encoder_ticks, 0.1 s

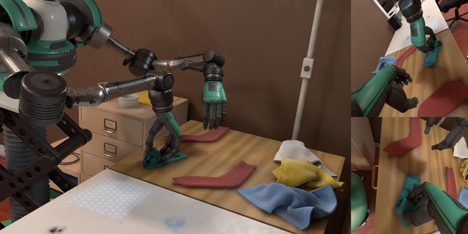R joints 72 34 -75 99 63 -84 23, 466 -69 214, -35 -30 -89, 69 56 -46, 27, tips 15 26 125, 21 68 126, 4 68 126, -12 68 122, -27 70 109. L joints 59 28 -37 78 74 -81 -48, 586 112 262, 1 0 -100, -24 97 0, 42, tips 15 -18 124, 21 -75 125, 4 -75 126, -13 -76 122, -27 -78 109. Torso joints 201. Base. Camera 748 -1023 670, -22 92 -33, 97 25 7
2870,2430,1199,3176,2766,1093,2304,27,15,26,125,21,68,126,4,68,126,-12,68,122,-27,70,109,2716,2361,1625,2934,2887,1127,1504,42,15,-18,124,21,-75,125,4,-75,126,-13,-76,122,-27,-78,109,201,0,0,2048

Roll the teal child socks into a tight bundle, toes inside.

2855,2457,1206,3216,2740,1133,2316,29,15,25,125,21,69,126,4,69,126,-12,69,122,-27,71,109,2716,2361,1624,2934,2887,1127,1504,42,15,-18,124,21,-76,125,4,-75,126,-13,-76,122,-27,-78,109,201,0,0,2048
